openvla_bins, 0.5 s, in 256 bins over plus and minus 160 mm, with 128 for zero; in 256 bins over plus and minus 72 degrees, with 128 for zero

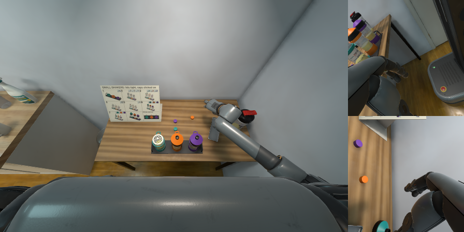R 251 -39 746, 40 13 91, -69 -62 39, 96, tips 17 -12 122, 29 104 124, 6 106 125, -13 40 67. L -361 405 675, 0 53 85, -97 21 -13, 89, tips 17 6 124, 28 -99 125, 6 -100 125, -13 -40 66. Base. Head 0 58. Camera 1651, 0 -53 -85

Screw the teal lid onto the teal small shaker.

167 86 152 116 128 161 254 128 128 128 128 128 128 128 128 128 128 128 128 128 128 128 128 128 128 237 128 128 128 128 128 128 128 128 128 128 128 128 128 128 128 128 128
